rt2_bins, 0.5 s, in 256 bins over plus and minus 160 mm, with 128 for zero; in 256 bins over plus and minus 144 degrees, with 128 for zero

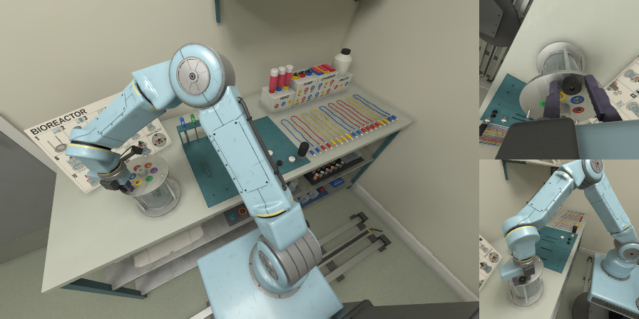R 440 328 189, 1 0 -100, 58 81 1, 36. Base. Camera 8 151 710, 56 -28 -78, -45 -90 0

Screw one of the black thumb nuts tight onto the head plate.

0 135 129 127 128 128 156 126 128 128 128
